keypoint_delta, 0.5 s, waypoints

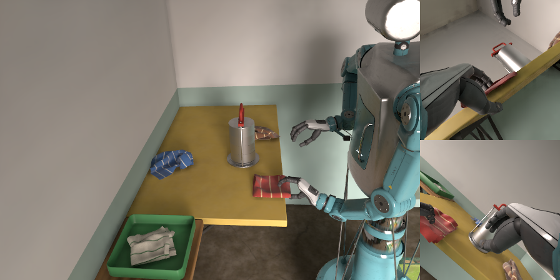R 314 745 1278, -67 74 -1, -74 -67 -1, 30, tips 15 24 124, 21 68 125, 4 69 125. L 232 877 1129, -80 40 45, 35 92 -20, 44, tips 15 -17 125, 21 -75 125, 4 -76 126. Base. Camera 865, -4 48 87, 100 8 0

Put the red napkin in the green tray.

R500500500503503500497497500t500500500i500500500m500500500 L509501500496486502506515496t500488498i499509498m500508499 B500500500
